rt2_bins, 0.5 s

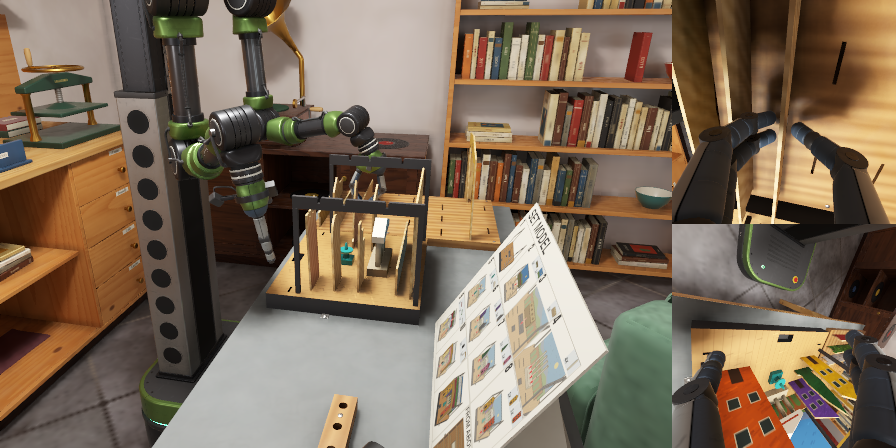R 315 -379 126, -1 56 -83, -35 77 53, 126, tips 0 -75 145, 12 74 146, -12 74 146. L 454 96 36, -14 0 -99, 99 -1 -14, 16, tips 0 17 146, 12 -17 146, -12 -15 147. Base. Camera 660 -1306 529, -19 91 -38, 98 21 0

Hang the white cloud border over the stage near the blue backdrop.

0 128 128 128 128 128 128 0 128 128 128 128 128 128 128 128 128 128 128 128 128 128 128 255 128 121 128 128 134 129 128 135 128 128 128 128
